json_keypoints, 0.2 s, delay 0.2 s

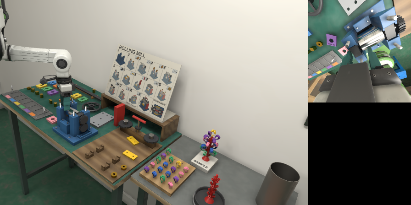R 650 150 137, 0 -1 -100, -21 -98 1, 48. Base. Camera 180 -851 741, 66 60 -46, 71 -69 12
{"arm": {"points": [649.8, 151.9, 256.9, 657.2, 183.8, 136.5, 643.1, 116.9, 137.4]}, "base": [0.0, 0.0, 0.000]}

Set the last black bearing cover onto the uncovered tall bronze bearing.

{"arm": {"points": [660.6, 125.5, 299.0, 675.0, 156.3, 179.1, 646.1, 95.1, 179.0]}, "base": [0.0, 0.2, 0.001]}
